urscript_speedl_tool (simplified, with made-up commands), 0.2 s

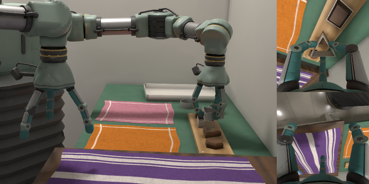R -183 300 873, 0 100 0, 64 0 77, 142, tips 0 -82 147, 71 41 147, -71 41 147. L 232 347 1162, 0 100 0, 54 0 84, 37, tips 0 27 146, 23 -13 146, -22 -13 146. Base. Camera 433, 1 24 97, 100 -3 0

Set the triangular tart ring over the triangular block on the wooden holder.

right: speedl(in_tool([-0.005, 0.000, 0.003, 0.00, 0.00, 0.00]), a=5)
right: rq_move(0)
right: set_thumb([0.000, 0.000, 0.000])
right: set_index([0.000, 0.000, 0.000])
right: set_middle([0.000, 0.000, 0.000])
left: speedl(in_tool([-0.005, -0.001, 0.003, 0.00, 0.00, 0.00]), a=5)
left: rq_move(215)
left: set_thumb([0.000, 0.000, 0.000])
left: set_index([0.000, 0.000, 0.000])
left: set_middle([0.000, 0.000, 0.000])
set_base([0.000, 0.000, 0.00])
